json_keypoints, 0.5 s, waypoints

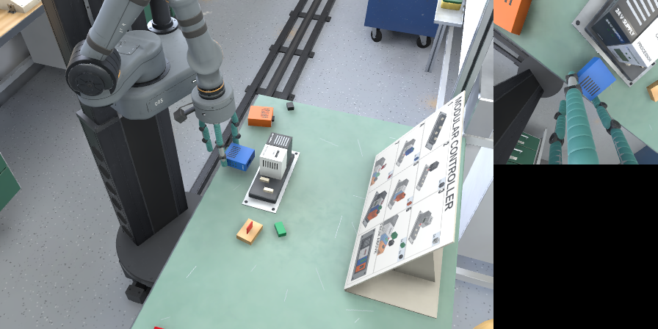R 304 52 43, 6 4 -100, 94 34 7, 67. Camera 981 -504 934, -49 47 -74, 71 71 -3
{"arm": {"points": [296.7, 47.0, 162.6, 262.8, 37.3, 40.0, 344.6, 66.5, 45.9]}}

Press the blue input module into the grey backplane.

{"arm": {"points": [307.7, 6.5, 213.8, 277.6, 35.1, 98.7, 325.2, 38.0, 96.8]}}
